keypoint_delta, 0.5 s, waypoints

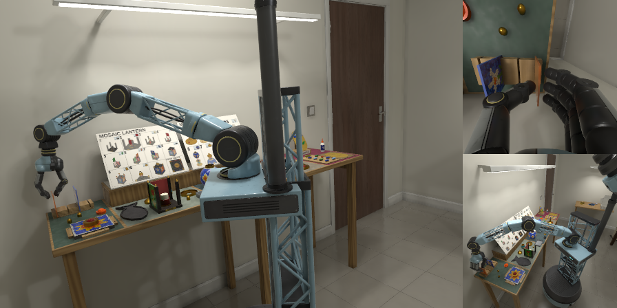R -883 383 1371, -10 99 -7, -81 -12 -57, 14, tips 0 -20 176, 30 17 178, 0 17 178, -30 18 178. Base. Camera 502, -2 20 98, 100 9 0

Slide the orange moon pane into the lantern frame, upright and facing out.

R499501500493499495508501506t500505500i500495500m500495500r500494500
